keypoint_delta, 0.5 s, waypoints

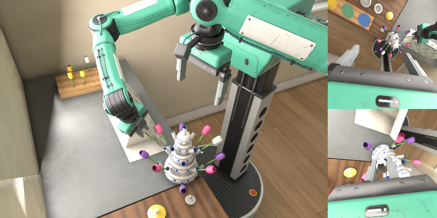R -62 814 740, 33 91 25, 52 -39 76, 24. L 93 442 545, -1 100 0, -68 -1 73, 110. Base. Camera 1862, 1 69 73, 100 -2 0

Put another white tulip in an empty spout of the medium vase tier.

R503500500504498503499501496 L500500500 B500500500
